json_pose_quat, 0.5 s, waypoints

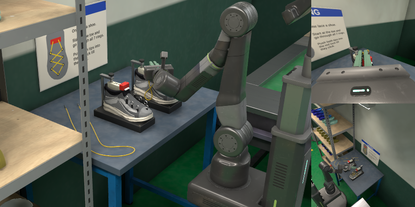R 484 -82 185, 75 -66 -3, -66 -75 0, 5. Base. Camera -530 1361 859, 51 -74 -44, -82 -58 3
{"arm": {"position": [0.484, -0.082, 0.185], "rotation": [0.245, 0.670, -0.254, 0.653], "gripper": 0.005}, "base": [0.000, 0.000, 0.000]}

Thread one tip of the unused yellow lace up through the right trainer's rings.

{"arm": {"position": [0.473, -0.073, 0.185], "rotation": [0.248, 0.670, -0.254, 0.652], "gripper": 0.020}}
